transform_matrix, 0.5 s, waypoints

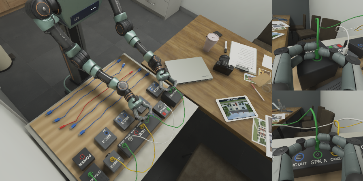R 775 -219 100, 97 -21 -10, -21 -98 3, 4, tips 0 -12 129, 12 8 129, -12 10 130. L 782 31 91, 88 -47 -9, -47 -88 -1, 3, tips 0 10 129, 12 -9 130, -12 -11 130. Base. Camera 895 -618 1006, -26 47 -84, 80 60 8
right matrix: 0.099 -0.211 0.973 0.775 0.007 -0.977 -0.212 -0.219 0.995 0.028 -0.095 0.100; gripper: 0.004; thumb: 0.000 -0.012 0.129; index: 0.012 0.008 0.129; middle: -0.012 0.010 0.130
left matrix: 0.075 -0.469 0.880 0.782 -0.056 -0.883 -0.466 0.031 0.996 -0.015 -0.093 0.091; gripper: 0.003; thumb: 0.000 0.010 0.129; index: 0.012 -0.009 0.130; middle: -0.012 -0.011 0.130
base: 0.000 0.000 0.000

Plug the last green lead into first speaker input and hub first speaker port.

right matrix: 0.098 -0.211 0.973 0.780 0.012 -0.977 -0.213 -0.219 0.995 0.032 -0.093 0.087; gripper: 0.000; thumb: 0.000 0.006 0.117; index: 0.012 -0.007 0.121; middle: -0.012 -0.006 0.122
left matrix: 0.097 -0.466 0.879 0.779 -0.063 -0.884 -0.462 0.033 0.993 -0.011 -0.115 0.073; gripper: 0.000; thumb: 0.000 -0.007 0.116; index: 0.012 0.005 0.121; middle: -0.012 0.005 0.121
